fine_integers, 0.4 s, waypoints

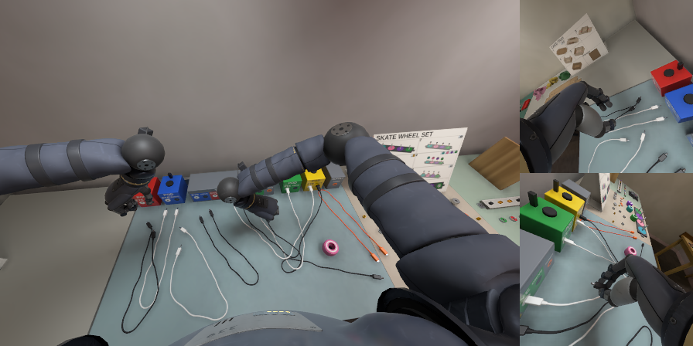R 430 -69 87, 13 -2 -99, -19 -98 0, 5, tips 15 36 124, 25 56 126, 6 56 125, -10 43 56, -22 42 51. L 420 300 244, 5 1 -100, 17 -99 0, 24, tips 15 -27 124, 23 -66 125, 6 -67 125, -10 -40 66, -21 -39 60. Base. Head -7 50. Camera 127 -8 681, 64 -8 -77, -12 -99 0
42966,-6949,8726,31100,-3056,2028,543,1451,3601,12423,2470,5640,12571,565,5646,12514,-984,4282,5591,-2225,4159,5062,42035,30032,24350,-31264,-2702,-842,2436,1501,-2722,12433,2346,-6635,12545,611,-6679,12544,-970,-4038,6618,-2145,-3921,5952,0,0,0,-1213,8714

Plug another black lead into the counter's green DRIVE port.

43667,-6119,6586,31226,-2278,2117,0,1694,5386,11788,2227,4660,12190,532,4877,12156,-992,4297,5578,-2199,4160,5053,41981,30001,24426,-31388,-2745,-823,2456,1511,-2702,12436,2394,-6653,12536,634,-6661,12537,-1022,-4040,6622,-2107,-3846,5958,-5,0,-1,-1209,8715
